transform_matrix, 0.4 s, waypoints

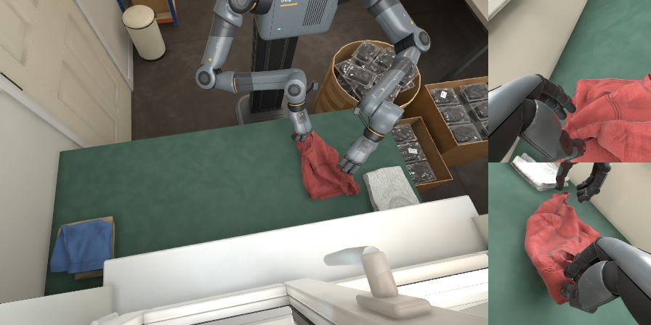R 459 -43 80, -11 0 -99, 98 20 -10, 0, tips 18 44 121, 25 60 125, 6 58 125, -13 52 121. L 623 86 110, 1 0 -100, -69 72 0, 41, tips 17 -18 124, 26 -75 125, 6 -75 124, -15 -75 121. Base. Camera 901 -366 974, -37 8 -93, 19 98 1
right matrix: -0.195 0.975 -0.106 0.459 0.981 0.196 -0.004 -0.043 0.017 -0.105 -0.994 0.080; gripper: 0.000; thumb: 0.018 0.044 0.121; index: 0.025 0.060 0.125; middle: 0.006 0.058 0.125; ring: -0.013 0.052 0.121
left matrix: -0.723 -0.690 0.011 0.623 -0.690 0.723 0.005 0.086 -0.011 -0.004 -1.000 0.110; gripper: 0.041; thumb: 0.017 -0.018 0.124; index: 0.026 -0.075 0.125; middle: 0.006 -0.075 0.124; ring: -0.015 -0.075 0.121
base: 0.000 0.000 0.000

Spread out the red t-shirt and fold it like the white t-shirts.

right matrix: -0.196 0.975 -0.107 0.459 0.981 0.196 -0.003 -0.042 0.018 -0.105 -0.994 0.081; thumb: 0.022 0.070 0.106; index: 0.023 0.037 0.115; middle: 0.006 0.048 0.120; ring: -0.013 0.053 0.121
left matrix: -0.839 -0.544 0.003 0.609 -0.544 0.839 0.006 0.034 -0.005 0.003 -1.000 0.084; middle: 0.006 -0.076 0.124
